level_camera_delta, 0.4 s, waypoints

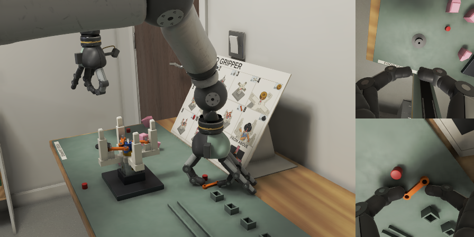R 66 470 856, 0 100 0, 97 0 -25, 29, tips 0 -24 129, 23 101 131, 0 23 130, -23 102 129. L -261 301 1148, -1 100 0, 65 0 -76, 8, tips 0 13 129, 23 -103 129, 0 -12 131, -23 -103 129. Base. Camera 479, -1 32 95, 100 4 0

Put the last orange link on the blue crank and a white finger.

R499499500500500500487t500507500i500502499m500492500r500500500 L500500500500500500499t500500500i500500500m500500500r500500500 B500500500
